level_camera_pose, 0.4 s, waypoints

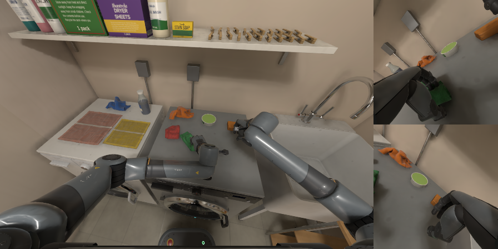R 274 519 429, -1 100 1, 8 0 100, 28, tips 17 24 124, 26 69 125, 6 69 125, -15 69 121. L 70 603 404, -5 98 20, 23 21 -95, 51, tips 16 -12 124, 27 -80 125, 6 -81 125, -16 -81 121. Base. Head 0 46. Camera 1477, 0 72 70, 100 0 0
R568630357499600501508500600028t500500500i500500500m500500500r500500500 L517651351495598520523521405051t500500500i500500500m500500500r500500500 B500500500 E500500

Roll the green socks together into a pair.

R568630357499600500508500600028m500499500r500500501 L517652352494597521523522405029t501483498i499509499m500505499r500507500
